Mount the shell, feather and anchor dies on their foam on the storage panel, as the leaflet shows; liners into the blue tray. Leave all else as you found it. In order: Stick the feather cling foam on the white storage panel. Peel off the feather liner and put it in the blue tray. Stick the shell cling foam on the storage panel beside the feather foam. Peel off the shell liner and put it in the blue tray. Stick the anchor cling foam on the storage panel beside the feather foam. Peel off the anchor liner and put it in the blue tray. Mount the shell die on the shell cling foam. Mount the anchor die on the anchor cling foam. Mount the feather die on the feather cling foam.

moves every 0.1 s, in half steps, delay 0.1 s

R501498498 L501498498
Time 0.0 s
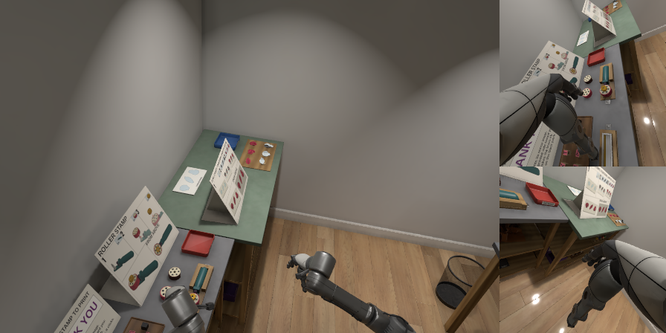C535 R570790468500600500468500595104t509490633i525612635m507613635r489613631e647778404 L464765408500600500532500405104t509510633i525388635m506387635r489387631e416767340

Ri499500500m500498500
Ri497500500m499479498r500489501
Ri494500500m498453484r499455493
Ri493500499m500443458r499438468
Rm501461455r500450443
Rm502485469r500478452
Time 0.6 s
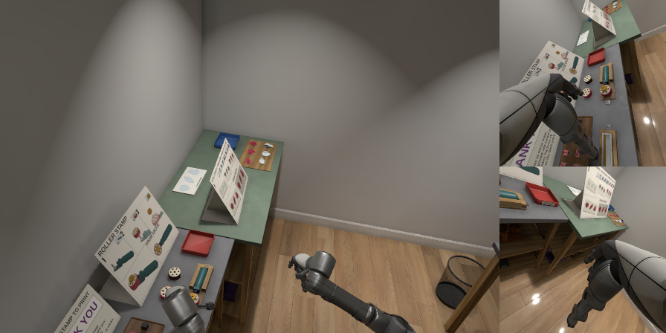C535 R570790468500600500468500595077t509490633i518612634m505554604r488554609e647778404 L464765408500600500532500405104t509510633i525388635m506387635r489387631e416767340

Rr501496479
Rm500499494r501500493
Rm500500496
R505494497t501505501i500492502m500500497
R519482493t501508501i499488502
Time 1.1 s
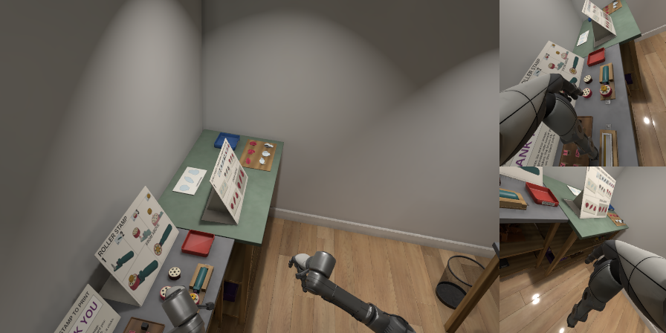C535 R570790468500600500468500595071t509491633i517610635m507547581r489543572e647778404 L464765408500600500532500405104t509510633i525388635m506387635r489387631e416767340

R537468489t502510500i500487501
R557452484t502510500i500489499
R571440482t502510499i500490495
R579432481t502510496i500491492
R582430480t502510492i500491490
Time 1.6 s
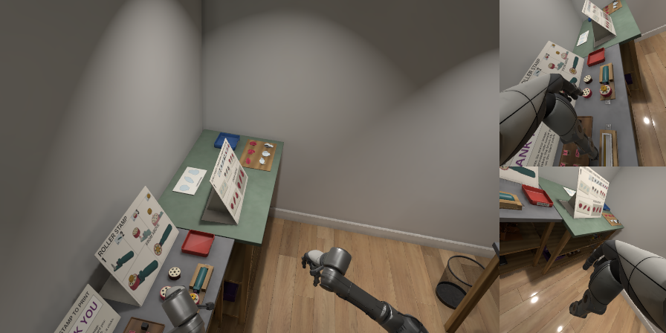C535 R585778465500600500468500595043t512509633i516589631m507547581r489543572e659772401 L464765408500600500532500405104t509510633i525388635m506387635r489387631e416767340

R579432481t502509490i500491493
R571440482t502509493i500491497
R552454487t502509496i501490499
R532472491t501508499i501490500
R514486496i501490500
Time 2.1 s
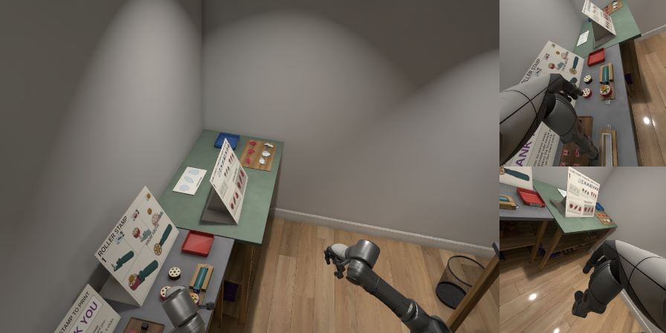C535 R600765461500600500468500595022t515523622i517575624m507547580r489543572e669764396 L464765408500600500532500405104t509510633i525388635m506387635r489387631e416767340

R503494497t501504500i501495500
Rt501504500i501496500
Rt501506500
Rt501505500
Rt501505500
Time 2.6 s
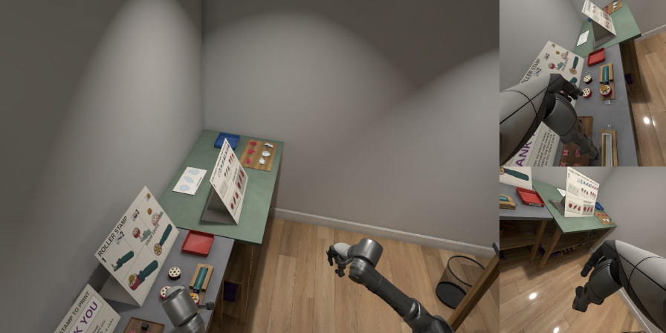C535 R601764461500600500468500595010t516531622i519567624m507547580r489543572e671763396 L464765408500600500532500405104t509510633i525388635m506387635r489387631e416767340

Rt500502499i500498499
R499496496t500504499i500495498m500500498r500500498
Rt500502500i499500500m500501500r501500500
Rt500502500i500498500r501500500
Ri500502501m500500501r500500501
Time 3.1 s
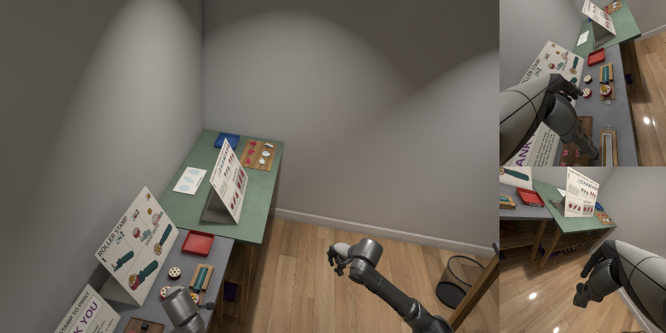C535 R601764461500600500468500595004t517536622i519565624m507547580r490543571e671763396 L464765408500600500532500405104t509510633i525388635m506387635r489387631e416767340

Ri500501500
R499494497 L499494497
R499484497e497486501 L499484497e500486500
R501470498e497472501 L499470497e501472498
R501458498e497460501 L501458496e501460498
R499450496e497454503 L501450496e499454502
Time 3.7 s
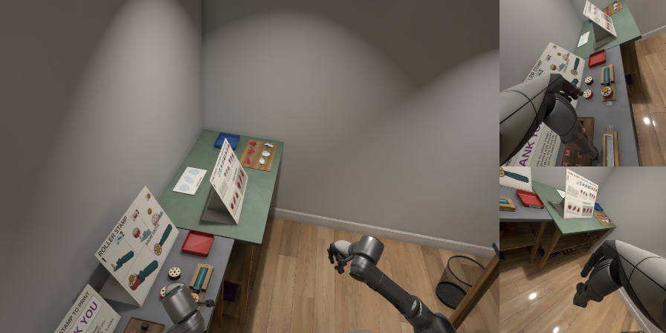C535 R601759461500600500468500595005t517536622i519566624m507547580r489543571e671758396 L464759408500600500532500405104t509510633i525388635m506387635r489387631e416762340

R499440497e498448508 L501442498e500448508
R501444498e498450508 L499446497e500452506
R501454498e497458503 L499456497e500458500
R499458497e497460501 L499460497e501460498
R499456497e497458501 L499456497e500458500
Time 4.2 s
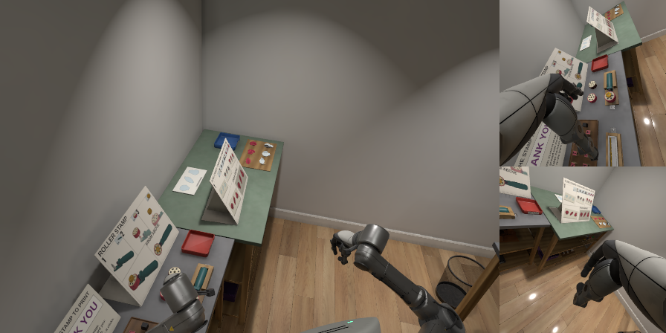C535 R601746461500600500468500595005t517536622i519566624m507547580r489543571e670745397 L464747408500600500532500405104t509510633i525388635m506387635r489387631e416750341

R499454497e497456501 L499454497e500456500
R501454498e497456501 L501454498e500456500
R501456496e497458501 L501456498e500456500
R499454496e499456502 L501454498e499456502
R499456497e497458501 L499456496e500458500
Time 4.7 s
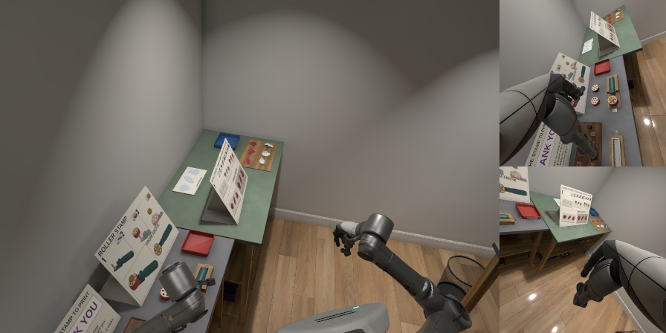C535 R601734461500600500468500595005t517536622i519566624m507547580r489543571e671734397 L464735408500600500532500405104t509510633i525388635m506387635r489387631e416738341

R499456497e497458501 L499456496e501458498
R499454497e497456501 L499456497e501456498
R499454497e497456501 L499454497e500456500
R501458498e498460499 L499460497e501458498
R501470496e499468497 L501470498e500468494
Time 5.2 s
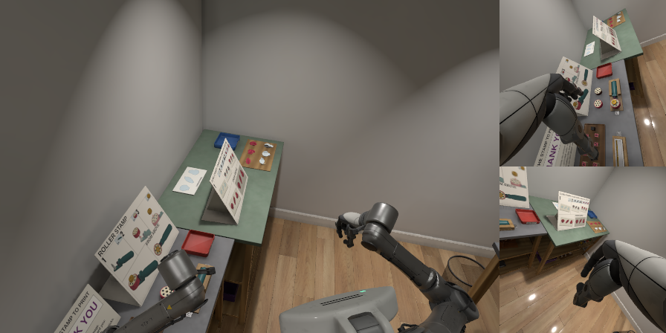C535 R601723461500600500468500595005t517536622i519566624m507547580r489543571e670723396 L464724408500600500532500405104t509510633i525388635m506387635r489387631e416727341

R499482496e499482497 L501484498e501482496
R499494497
hold
L499498497
hold
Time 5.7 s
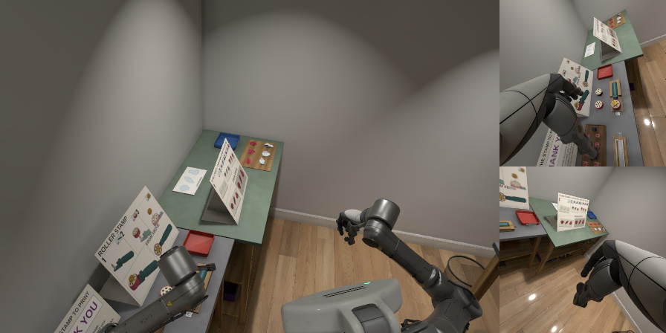C535 R601722461500600500468500595005t517536622i519566624m507547580r489543571e671720396 L464722408500600500532500405104t509510633i525388635m506387635r489387631e416725340

hold
E491501
E469503
E437506
E403510
E374513
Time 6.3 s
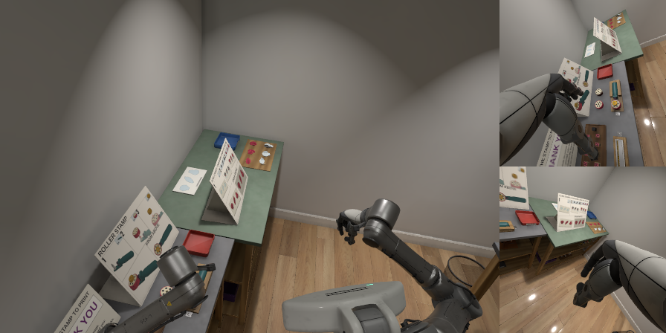C535 R601722461500600500468500595005t517536622i519566624m507547580r489543571e671720396 L464722408500600500532500405104t509510633i525388635m506387635r489387631e416725340

E356515
E350515
E358514
E378512
E409509
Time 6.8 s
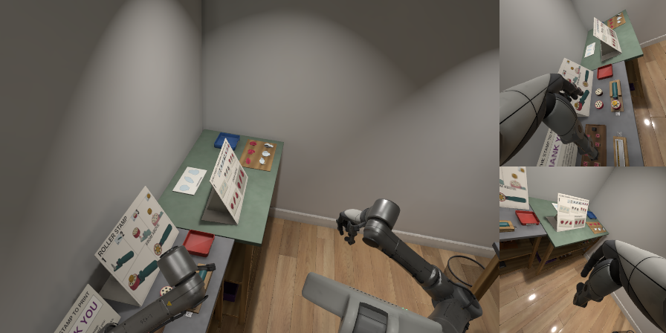C535 R601722461500600500468500595005t517536622i519566624m507547580r489543571e671720396 L464722408500600500532500405104t509510633i525388635m506387635r489387631e416725340

E446506
hold
hold
hold
hold
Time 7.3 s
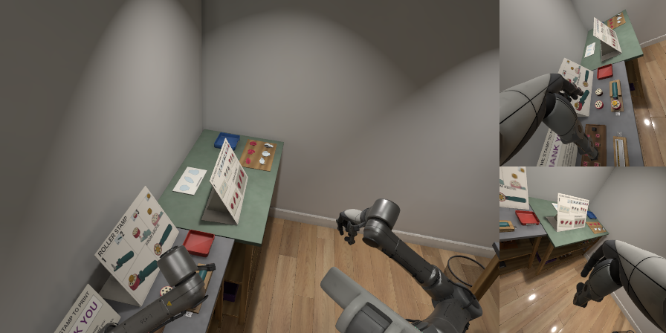C535 R601722461500600500468500595005t517536622i519566624m507547580r489543571e671720396 L464722408500600500532500405104t509510633i525388635m506387635r489387631e416725340

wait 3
B501497503
B504491508
B507484513
B509479518
B512473523
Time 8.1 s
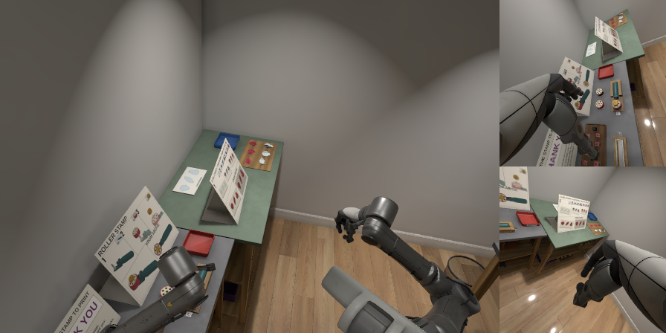C535 R600721463500600500466500594005t517536622i519566624m507547580r489543571e671720401 L464722408500600500534500406104t509510633i525388635m506387635r489387631e418725340

B515467529
B517462534
B519457538
B522453541
B524448546
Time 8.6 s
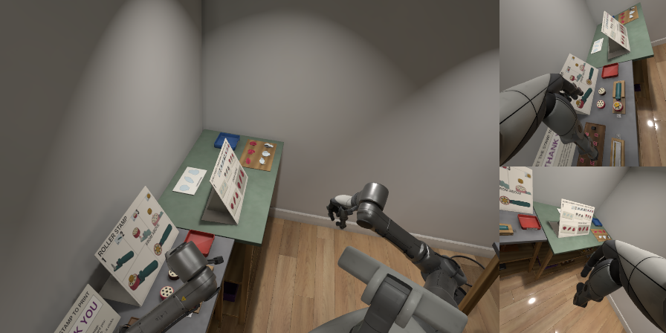C535 R596722481500600500456500590005t517536622i519566624m507547580r489543571e673720426 L467722411500600500544500410104t509510633i525388635m506387635r489387631e429725338

B526444550
B528440552
B530438555
R502498499 B531436557
B531434559
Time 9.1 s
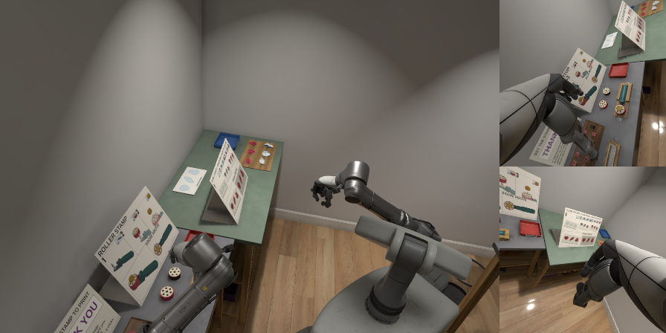C535 R585722509500600500441500581005t517536622i519566624m507547580r489543571e671720469 L471722418500600500559500419104t509510633i525388635m506387635r489387631e446725338

B532432560
B533431561
B534430562
B533431562
B533432561
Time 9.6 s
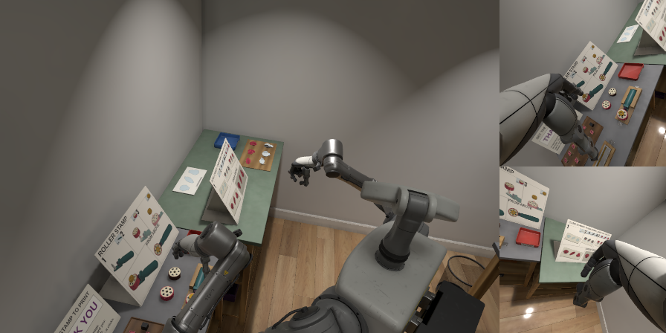C535 R564722543500600500423500564005t517536622i519566624m507547580r489543571e654720528 L475722426500600500577500436104t509510633i525388635m506387635r489387631e471725344

B532433559
B532434558
B530436557
B529439554
B527443551
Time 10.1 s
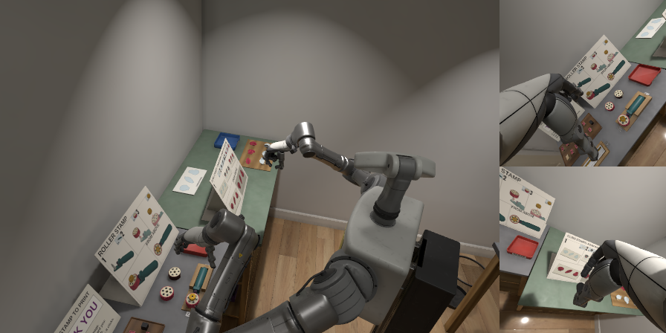C535 R538722567500600500411500546005t517536622i519566624m507547580r489543571e630720571 L476722435500600500589500453104t509510633i525388635m506387635r489387631e489725353

B525447547
B523450544
B521454540
B518459536
B516465531
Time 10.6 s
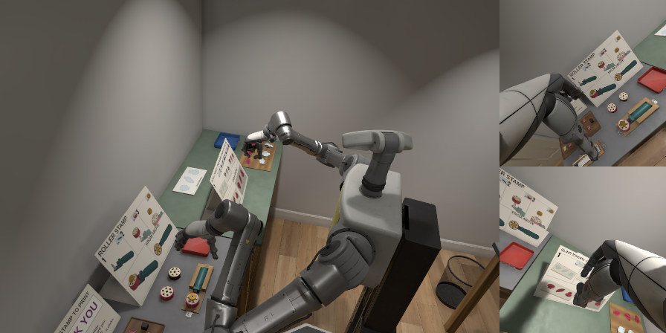C535 R517722580500600500406500533005t517536622i519566624m507547580r489543571e611720595 L475722440500600500594500467104t509510633i525388635m506387635r489387631e499725360

B513470527
B511476521
B508482516
B505488510
B502494505
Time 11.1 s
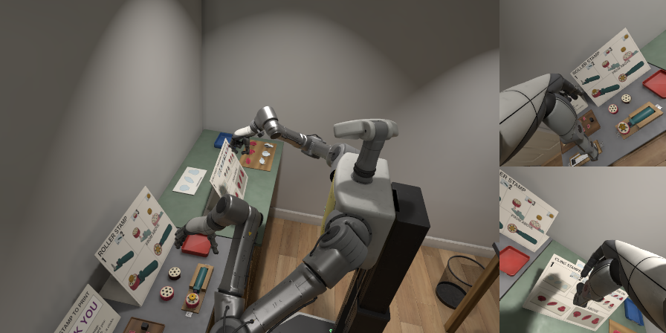C535 R503722587500600500403500524005t517536622i519566624m507547580r489543571e595720611 L474722444500600500597500476104t509510633i525388635m506387635r489387631e506725366

B500496503
B497494506
B494488511
B492481517
B490474522
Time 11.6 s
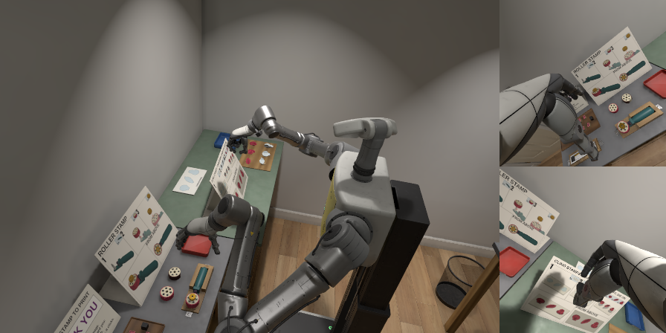C535 R502721587500600500402500522005t517536622i519566624m507547580r489543571e594720613 L476723443501600500598500478104t509510633i525388635m506387635r489387631e510725367

B487469527
B485463531
B483458536
B481453540
B479449545
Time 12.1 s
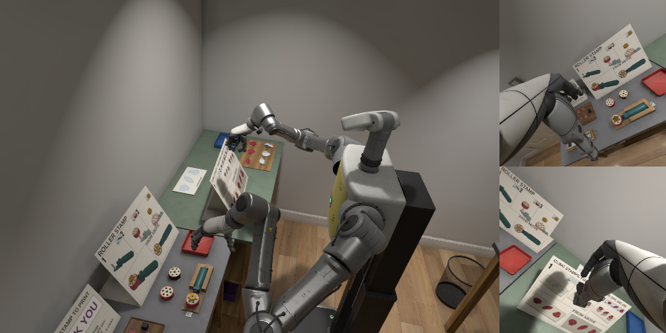C535 R500721591500600500401500512005t517536622i519566624m507547580r489543571e589720626 L489722445500600500599500488104t509510633i525388635m506387635r489387631e530725372

B478444548
B477440551
B476437554
B475435557
B474431559
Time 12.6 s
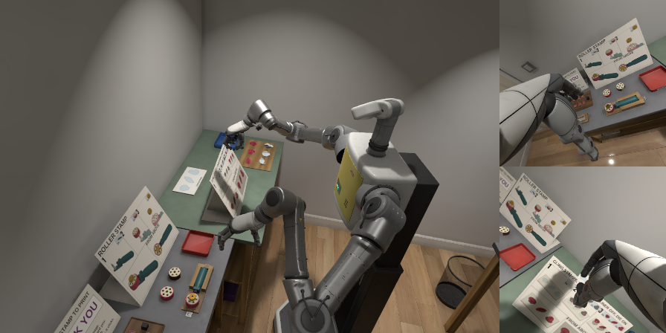C535 R496721596500600500400500492005t517536622i519566624m507547580r489543571e574720650 L514722451500600500600500508104t509510633i525388635m506387635r489387631e572725389

B474429560
B473429561
B473428562
B473429562
B473429561
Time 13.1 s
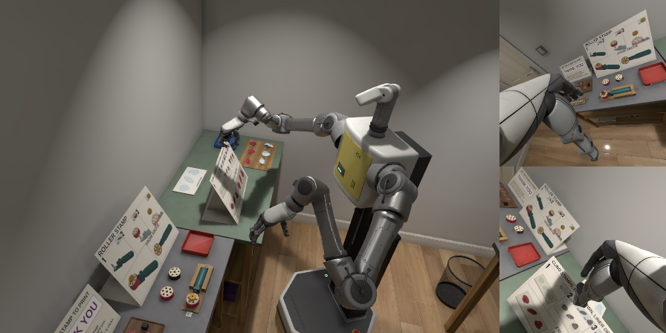C535 R490721601500600500404500471005t517536622i519566624m507547580r489543571e555720670 L539722463500600500596500529104t509510633i525388635m506387635r489387631e609725416

B474430560
B474431559
B475433558
B476437554
B477440552
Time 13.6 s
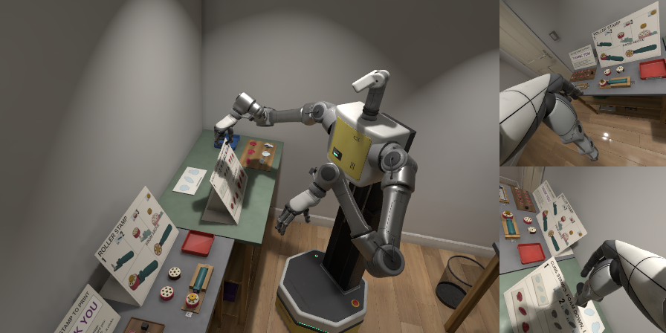C535 R483722604500600500413500451005t517536622i519566624m507547580r489543571e532720685 L560722479500600500587500549104t509510633i525388635m506387635r489387631e638725448

B478444549
B479448545
B481452541
B483457537
B485462533
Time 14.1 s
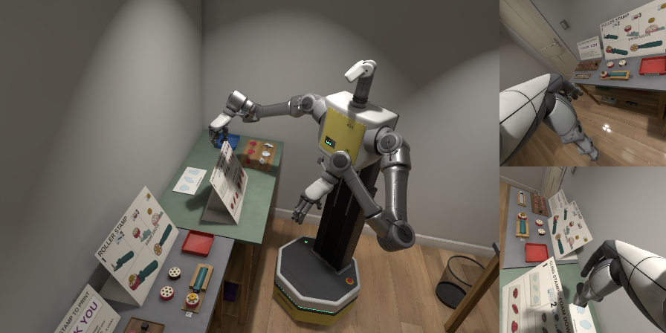C535 R478722605500600500422500437005t517536622i519566624m507547580r489543571e513720693 L574722495500600500578500563104t509510633i525388635m506387635r489387631e656725476

B487468528
B489474523
B491481517
B494487512
B497493506
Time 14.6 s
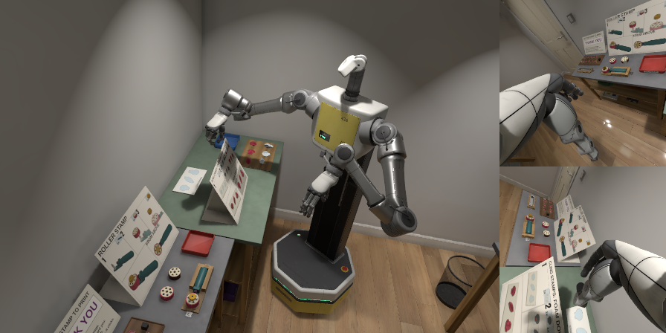C535 R475722606500600500428500431005t517536622i519566624m507547580r489543571e505720696 L580722504500600500573500569104t509510633i525388635m506387635r489387631e662725489

hold
hold
hold
hold
hold
